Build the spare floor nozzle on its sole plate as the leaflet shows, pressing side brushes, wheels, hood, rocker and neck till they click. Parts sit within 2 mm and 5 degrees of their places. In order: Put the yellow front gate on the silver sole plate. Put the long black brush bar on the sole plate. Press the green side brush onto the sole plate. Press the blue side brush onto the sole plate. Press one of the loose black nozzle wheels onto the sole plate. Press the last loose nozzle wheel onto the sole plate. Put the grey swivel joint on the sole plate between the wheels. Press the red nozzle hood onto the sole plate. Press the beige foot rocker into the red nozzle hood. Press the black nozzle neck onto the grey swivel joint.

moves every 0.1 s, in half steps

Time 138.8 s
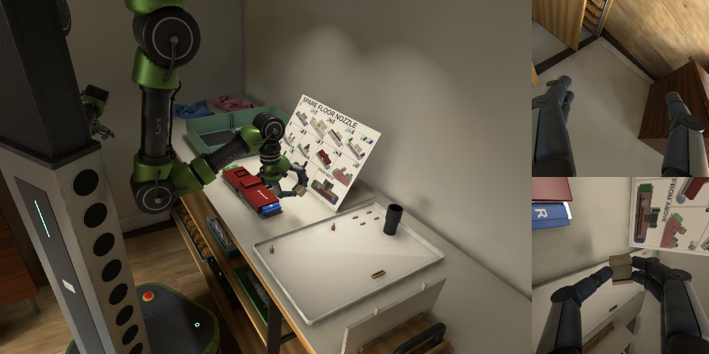C532 R522654485561575525564434540023t500481643i512522646m488522646e426628441 L329668575487588546447533422126t500575645i512426647m488426647e350626478

R428498628573562553500
R422498627565564562500
R424498613547560566500
R432498594528552561500
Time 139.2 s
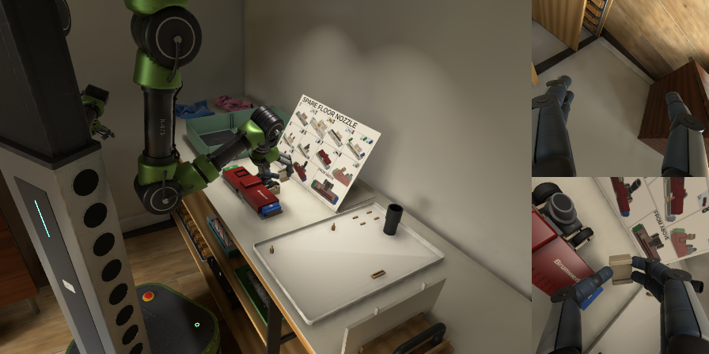C532 R511654505549581533587452489023t500481643i512522646m488522646e430629441 L329668575487588546447533422126t500575645i512426647m488426647e350626478

R441498574511544557500
R448498563503540552500t500527487m500474489
R442496568497546553500
R426498580491560556500
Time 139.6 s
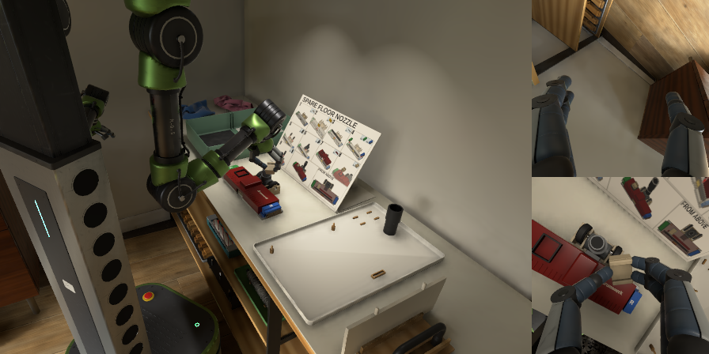C532 R501654517530592526591480464023t500481643i512522646m488521646e438630445 L329668575487588546447533422126t500575645i512426647m488426647e350626478

R413496588487570554500
R406498587484574548500
R411500576485568536500
R421504563487560526500
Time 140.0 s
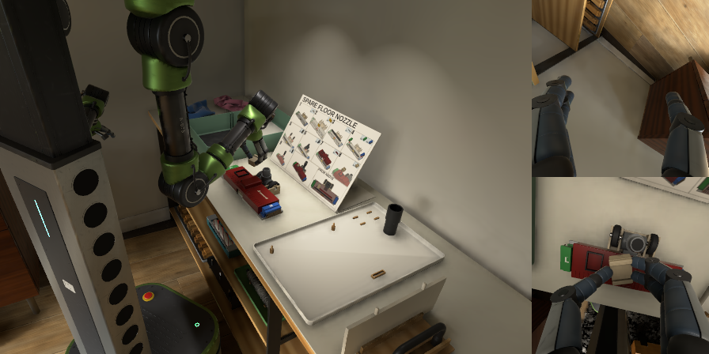C532 R487654530511599509573498432023t500481643i512522646m488521646e444630450 L329668575487588546447533422126t500575645i512426647m488426647e350626478

R436512549488548518500
R450520537489536511500
R467528524491524507500
R480534515491514505500
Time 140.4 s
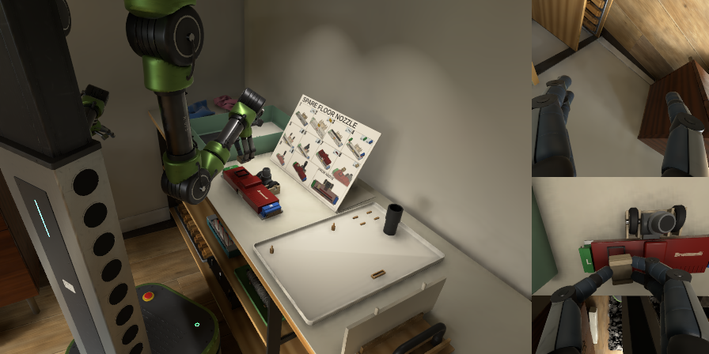C532 R478657537504600500555498417023t500481643i512522646m488521646e445630452 L329668575487588546447533422126t500575645i512426647m488426647e350626478

R489536508493508505500
R494538503t500526488i500474489
R496534499
R498528498
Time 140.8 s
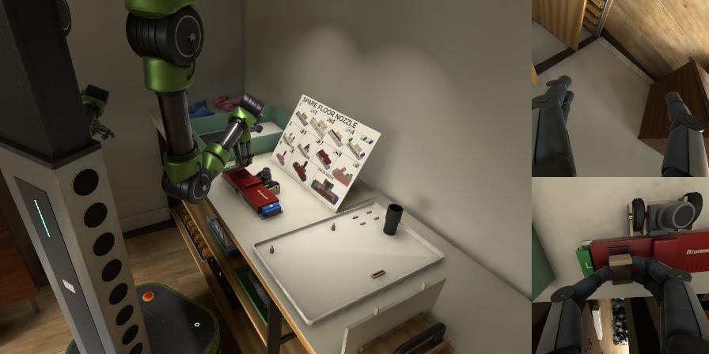C532 R477663538501600497552497415023t500481643i512521646m488521646e445630452 L329668575487588546447533422126t500575645i512426647m488426647e350626477

R498518498
R498510500
hold
hold
